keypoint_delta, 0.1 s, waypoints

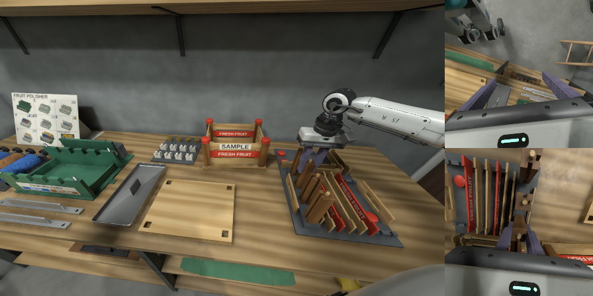R 315 399 397, 0 100 0, -99 0 13, 32. L -464 228 77, 0 100 0, -94 0 -34, 128. Base. Camera 526, 0 60 80, 100 0 0

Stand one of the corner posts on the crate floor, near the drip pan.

R501440500486500502510500498 L499500500 B500500500
